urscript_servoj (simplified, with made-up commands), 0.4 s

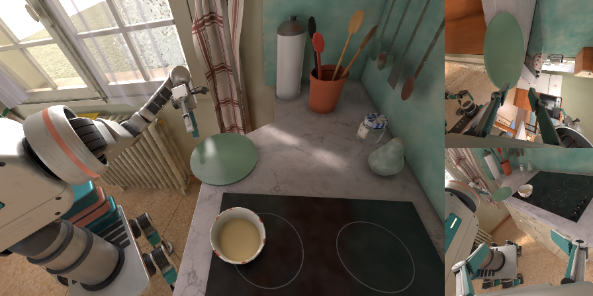R joints 84 31 -37 109 -101 112 -46, 436 -60 285, -15 74 -66, 99 11 -10, 144. L joints -44 11 106 106 -109 143 -41, 53 594 72, 85 -35 -39, 29 -29 91, 50. Torso joints 240. Camera 636 416 556, -63 30 -71, 58 80 -17
right: servoj([1.4603, 0.5479, -0.6430, 1.9026, -1.7673, 1.9535, -0.7995])
right: rq_move(0)
left: servoj([-0.7703, 0.1873, 1.8502, 1.8560, -1.8944, 2.4965, -0.7156])
left: rq_move(167)
set_torso([0.240])

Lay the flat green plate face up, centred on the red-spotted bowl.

right: servoj([1.4614, 0.5477, -0.6434, 1.9022, -1.7680, 1.9537, -0.7994])
left: servoj([-0.7056, 0.1734, 1.6922, 1.4375, -1.7693, 2.4868, -0.8795])
